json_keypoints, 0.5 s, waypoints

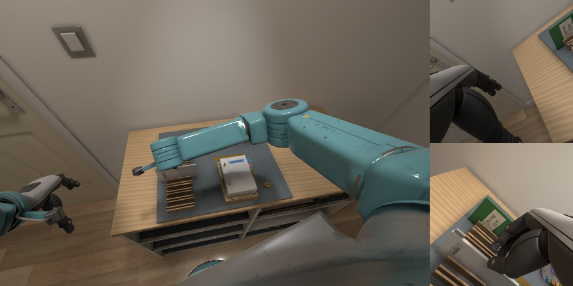R 481 -31 145, 0 0 -100, 98 -22 0, 8, tips 16 35 125, 24 58 126, 7 59 126. L 400 237 236, 0 0 -100, -100 0 0, 96, tips 15 12 123, 21 -106 124, 4 -106 125. Base. Head -23 50. Camera 118 -30 664, 59 -25 -77, -39 -92 0
{"right": {"points": [481.5, -31.0, 265.3, 467.7, -28.1, 145.3, 495.2, -34.2, 145.3], "thumb": [15.5, 35.5, 124.6], "index": [24.2, 58.3, 125.6], "middle": [6.6, 58.9, 125.8]}, "left": {"points": [400.5, 236.9, 355.6, 342.2, 236.8, 235.7, 458.2, 236.8, 235.4], "thumb": [15.2, 12.0, 123.1], "index": [21.2, -105.7, 124.2], "middle": [4.1, -106.2, 125.3]}, "base": [0.0, 0.0, 0.000], "head": [-0.405, 0.880]}

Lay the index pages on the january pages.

{"right": {"points": [481.3, -29.6, 240.7, 467.5, -26.8, 120.7, 494.6, -32.9, 120.7], "thumb": [15.6, 36.0, 124.5], "index": [24.1, 57.3, 125.5]}, "left": {"points": [400.5, 236.9, 355.5, 342.2, 236.8, 235.7, 458.2, 236.8, 235.4]}, "base": [-0.2, 0.0, 0.000], "head": [-0.403, 0.880]}
